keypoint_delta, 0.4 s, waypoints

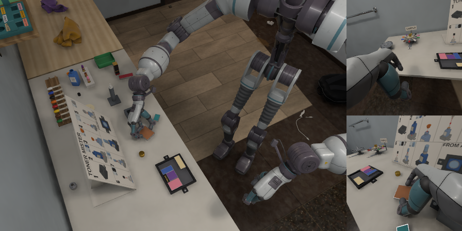R -123 1159 736, 45 79 -42, -65 -3 -76, 29, tips 24 24 136, 25 92 136, 9 54 85. L 311 1041 395, -28 94 18, 59 2 81, 26, tips 24 -26 133, 25 -90 135, 9 -54 93. Base. Camera 1166, 1 81 59, 100 -1 0

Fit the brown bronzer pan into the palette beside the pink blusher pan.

R510473489490499487508500511t500505499i501495498m500500494 L500500500502499503496499496t500500500i500500500m500500500 B500500500
